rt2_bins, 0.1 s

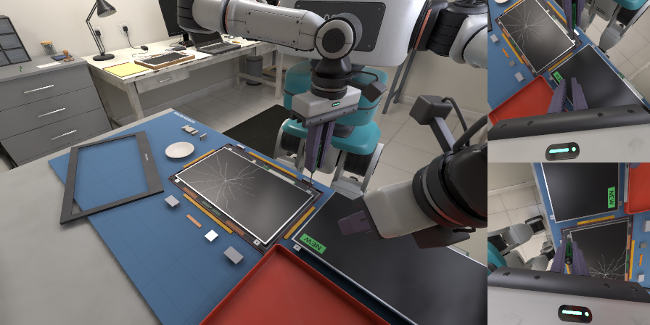R 356 74 101, 0 0 -100, 88 -48 0, 13. L 499 194 120, -31 -39 -87, -78 63 0, 14. Base. Camera 801 196 443, -65 -46 -61, -56 83 -2

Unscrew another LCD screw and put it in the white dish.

0 128 128 130 128 127 122 255 128 128 128 128 128 128 227 128 128 128
